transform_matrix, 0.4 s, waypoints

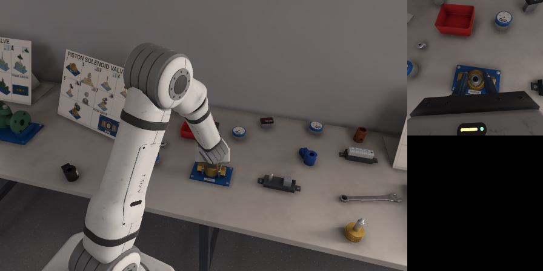R 568 -30 79, 54 22 -81, 39 -92 0, 35. Base. Camera -113 -298 849, 68 30 -67, 41 -91 1
matrix: 0.748 0.389 0.538 0.568 0.319 -0.921 0.224 -0.030 0.582 0.004 -0.813 0.079; gripper: 0.035
base: 0.000 0.000 0.000

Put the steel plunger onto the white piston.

matrix: 0.745 0.390 0.541 0.568 0.318 -0.921 0.225 -0.031 0.586 0.004 -0.810 0.083
